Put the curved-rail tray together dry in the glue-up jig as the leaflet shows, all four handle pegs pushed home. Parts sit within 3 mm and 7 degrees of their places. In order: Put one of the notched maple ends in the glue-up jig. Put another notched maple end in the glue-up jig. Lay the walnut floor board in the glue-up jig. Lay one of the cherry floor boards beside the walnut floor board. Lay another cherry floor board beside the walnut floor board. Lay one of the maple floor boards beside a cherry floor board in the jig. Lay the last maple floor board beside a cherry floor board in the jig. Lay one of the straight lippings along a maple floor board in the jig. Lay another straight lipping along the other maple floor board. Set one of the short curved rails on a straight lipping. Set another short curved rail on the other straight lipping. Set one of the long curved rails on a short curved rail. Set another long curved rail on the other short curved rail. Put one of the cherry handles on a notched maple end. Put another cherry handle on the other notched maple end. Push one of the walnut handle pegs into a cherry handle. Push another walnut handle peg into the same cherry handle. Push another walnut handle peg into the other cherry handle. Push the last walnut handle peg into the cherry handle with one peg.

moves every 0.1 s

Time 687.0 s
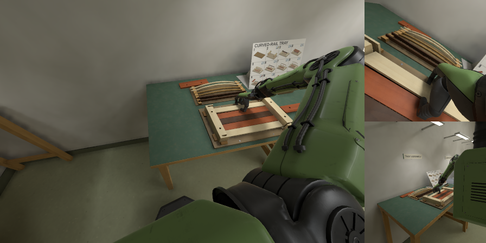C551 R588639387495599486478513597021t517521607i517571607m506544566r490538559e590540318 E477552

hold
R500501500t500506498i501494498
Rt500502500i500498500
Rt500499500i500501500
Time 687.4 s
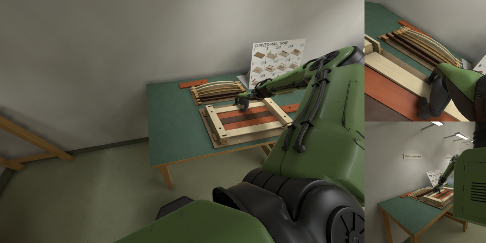C551 R588639387495599486479513597022t517521607i517572608m506544566r490538559e590540318 E477552

Rt500498500i500502500
Rt499497500i500503500
Rt499496500i499505500m500500501r500500501
Rm500500504r500501504
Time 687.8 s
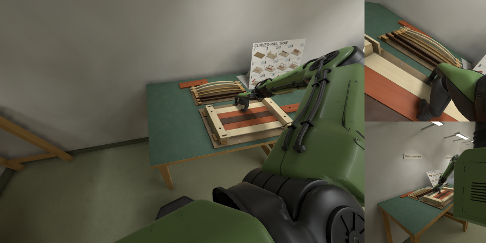C551 R588639387495599486479513597028t516517607i516576608m506544567r490538559e590540318 E477552

Rm500500506r500502505
Rm500500506
Rr500501503
hold
Rm500500501r500501502
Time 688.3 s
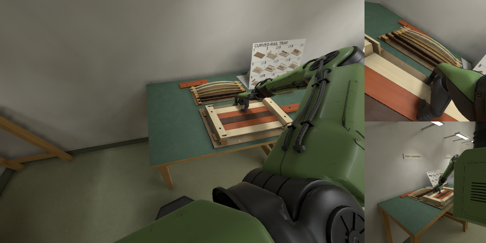C551 R588639387495599486479513597029t516516607i516578607m506543574r490540565e590540318 E477552

hold
R499499500
R499495500e500496500
R500489500e500490500
R500485500e500486500
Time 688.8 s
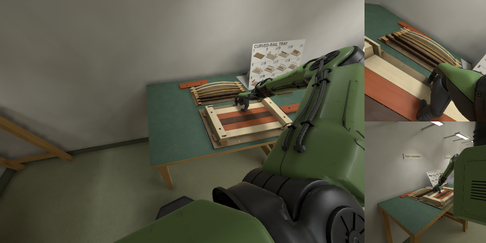C551 R588639387495599485478513597029t516516607i516578607m506543574r490540566e590540317 E477552

R500488499e500489500
hold
hold
hold
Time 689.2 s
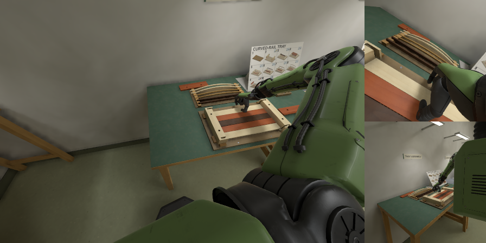C551 R588639387495599486478513597029t516516607i516578607m506543574r490540566e590540318 E477552

hold
hold
R499502500497500499500
R499505499494500498500
